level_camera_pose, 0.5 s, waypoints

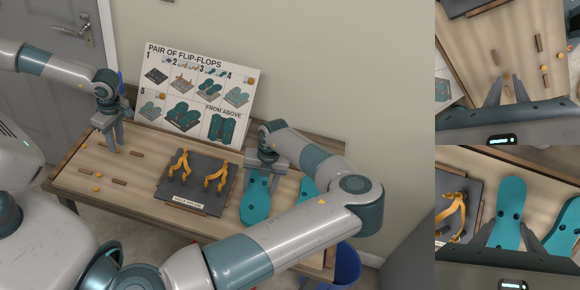R 212 941 692, 0 100 0, 99 0 -16, 72. L -263 922 832, 0 100 0, -45 0 -89, 30. Base. Camera 978, 6 73 68, 100 -9 0
R553735423500600500599500484072 L434730458500600500455500411030 B500500500

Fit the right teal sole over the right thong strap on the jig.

R548718423500600500596500471069
